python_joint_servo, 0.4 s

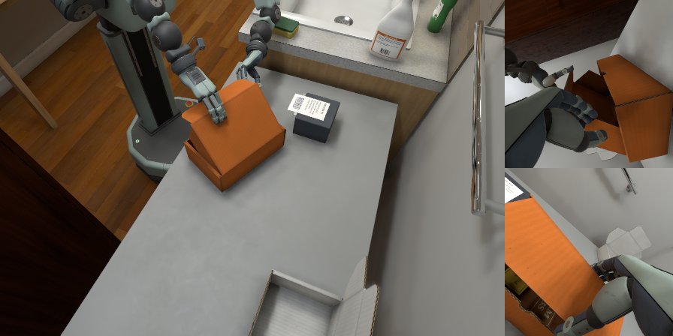R joints 148 -7 3 106 5 4 12, 598 -172 166, 18 -2 -98, 98 -9 18, 81, tips 13 -11 103, 18 89 104, 3 90 105, -11 90 103. L joints 117 6 8 91 -58 15 -117, 601 -6 117, 80 -36 -48, 24 92 -29, 20, tips 13 -23 105, 17 -55 105, 4 -57 105, -10 -56 102. Torso joints 655. Base. Camera 1063 -526 773, -36 40 -84, 74 67 0
right.servo_j([2.591, -0.127, 0.052, 1.848, 0.095, 0.073, 0.204])
right.gripper.move(0.081)
right.move_thumb(0.013, -0.011, 0.103)
right.move_index(0.018, 0.089, 0.104)
right.move_middle(0.003, 0.090, 0.105)
right.move_ring(-0.011, 0.090, 0.103)
left.servo_j([2.037, 0.110, 0.134, 1.592, -1.011, 0.265, -2.044])
left.gripper.move(0.020)
left.move_thumb(0.013, -0.023, 0.105)
left.move_index(0.017, -0.055, 0.105)
left.move_middle(0.004, -0.057, 0.105)
left.move_ring(-0.010, -0.056, 0.102)
torso.move(0.655)
base.move(0.000, 0.000, 0.000)

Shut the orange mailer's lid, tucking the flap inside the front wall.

right.servo_j([2.590, -0.126, 0.051, 1.847, 0.095, 0.071, 0.203])
right.gripper.move(0.080)
right.move_thumb(0.013, -0.009, 0.103)
right.move_index(0.017, 0.089, 0.105)
right.move_middle(0.003, 0.088, 0.105)
right.move_ring(-0.010, 0.090, 0.103)
left.servo_j([2.152, 0.206, 0.168, 1.681, -0.906, 0.227, -1.648])
left.move_index(0.017, -0.056, 0.105)
left.move_middle(0.004, -0.055, 0.105)
